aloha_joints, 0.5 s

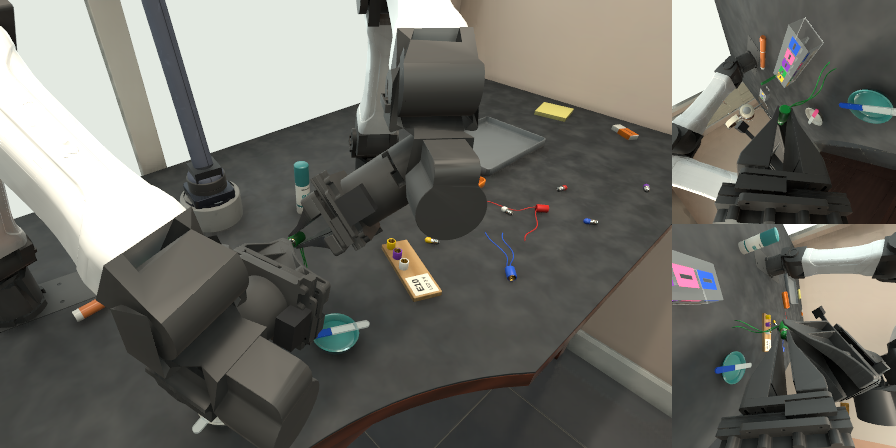R joints 27 30 95 60 13 -2, 285 -2 132, -45 86 -23, -6 23 97, 9. L joints 30 18 94 65 36 -28, 275 29 128, -38 -72 -58, 69 19 -69, 13. Camera 623 -146 447, -66 43 -61, 54 84 0
[0.524, 0.310, 1.648, 1.128, 0.620, -0.484, 0.17, 0.464, 0.525, 1.654, 1.041, 0.232, -0.029, 0.12]

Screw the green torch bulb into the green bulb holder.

[0.524, 0.310, 1.648, 1.128, 0.620, -0.484, 0.04, 0.440, 0.537, 1.800, 0.994, 0.230, 0.906, 0.00]
